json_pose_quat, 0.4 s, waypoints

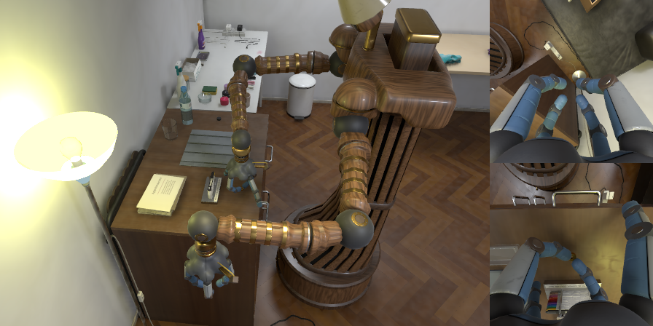R 485 223 876, -1 0 -100, 69 72 -1, 10, tips 0 -14 163, 123 0 174, 0 15 164, -123 0 174. L 503 780 1018, 0 0 -100, -17 99 0, 33, tips 0 26 179, 26 0 179, 0 -26 178, -27 0 179. Base. Camera 311 1361 2062, 10 -74 -67, -99 -14 0
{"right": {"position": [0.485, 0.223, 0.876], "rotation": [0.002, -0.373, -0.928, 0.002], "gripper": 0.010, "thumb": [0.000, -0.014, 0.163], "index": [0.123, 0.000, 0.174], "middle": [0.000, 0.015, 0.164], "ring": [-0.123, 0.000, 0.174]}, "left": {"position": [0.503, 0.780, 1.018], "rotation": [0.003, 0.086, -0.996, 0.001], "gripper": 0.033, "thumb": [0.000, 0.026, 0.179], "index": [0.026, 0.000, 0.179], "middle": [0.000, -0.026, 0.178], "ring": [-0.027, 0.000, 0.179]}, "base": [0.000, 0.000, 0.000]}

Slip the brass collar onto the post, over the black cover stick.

{"right": {"position": [0.504, 0.231, 0.940], "rotation": [0.003, -0.404, -0.915, 0.002], "gripper": 0.000, "thumb": [0.000, -0.010, 0.160], "index": [0.122, 0.000, 0.174], "middle": [0.000, 0.009, 0.159]}, "left": {"position": [0.502, 0.780, 1.018], "rotation": [0.002, 0.086, -0.996, 0.001]}}
